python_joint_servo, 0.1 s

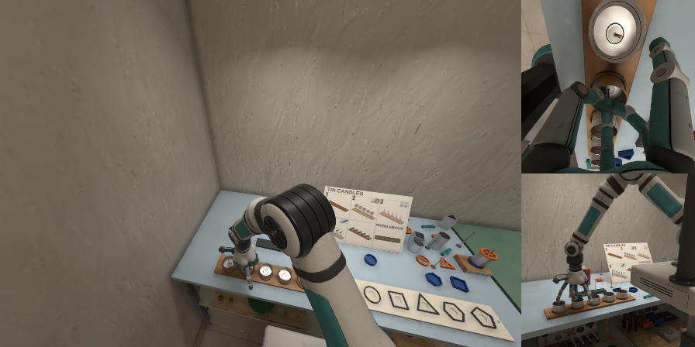R joints -46 38 111 -6 34 99, 405 342 893, 1 -6 -100, 67 -74 6, 0, tips 0 -6 131, 91 -30 145, 6 6 132, -6 5 132, -89 -28 145. Torso joints 748. Base. Camera 27 206 1709, 79 15 -59, 19 -98 0
arm.servo_j([-0.807, 0.662, 1.929, -0.096, 0.586, 1.731])
arm.gripper.move(0.000)
arm.move_thumb(0.000, -0.006, 0.131)
arm.move_index(0.091, -0.030, 0.145)
arm.move_middle(0.006, 0.006, 0.132)
arm.move_ring(-0.006, 0.005, 0.132)
arm.move_little(-0.089, -0.028, 0.145)
torso.move(0.748)
base.move(0.000, 0.000, 0.000)

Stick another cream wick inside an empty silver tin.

arm.servo_j([-0.808, 0.663, 1.932, -0.096, 0.584, 1.732])
arm.move_thumb(0.000, -0.002, 0.129)
arm.move_index(0.092, -0.030, 0.144)
arm.move_middle(0.003, 0.003, 0.130)
arm.move_ring(-0.001, 0.001, 0.128)
arm.move_little(-0.089, -0.029, 0.145)
